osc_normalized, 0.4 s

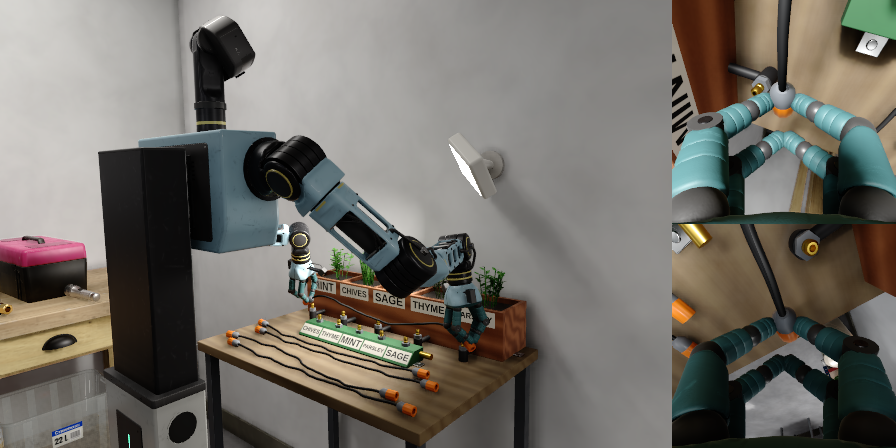R 523 -340 887, 1 -16 -99, 85 -51 10, 11, tips 19 -13 129, 19 15 131, -19 5 128, -19 -5 128. L 538 258 891, 24 21 -95, -94 -17 -28, 11, tips 18 13 130, 19 -15 131, -19 -5 128, -19 5 128. Base. Camera -537 -909 1305, 72 68 -11, 68 -73 -2

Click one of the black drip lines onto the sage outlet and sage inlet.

[-0.083, 0.166, 0.095, 0.599, -0.103, -0.122, 1.00, 0.000, 0.000, 0.000, 0.000, 0.000, 0.000, 0.000, 0.000, 0.000, 0.000, 0.000, 0.000, 0.019, -0.306, 0.107, -0.614, -0.075, 0.104, 1.00, 0.000, 0.000, 0.000, 0.000, 0.000, 0.000, 0.000, 0.000, 0.000, 0.000, 0.000, 0.000, 0.000, 0.000, 0.000]
